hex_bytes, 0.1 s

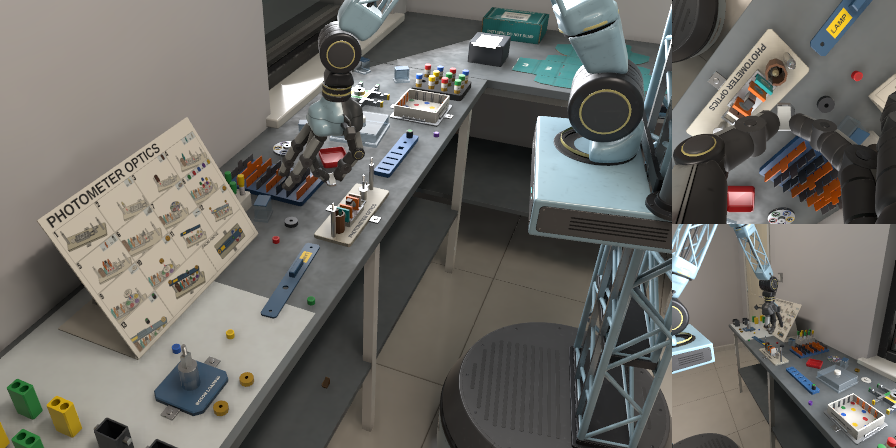R -19 741 1250, -7 100 -2, -96 -7 -27, 8, tips 0 -16 176, 30 103 174, 0 15 178, -30 100 175. Base. Camera 888, -1 58 82, 100 1 0

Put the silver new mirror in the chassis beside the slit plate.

76C76A7FB8017E49B5FFF800800800800800800800800800800800800800800800
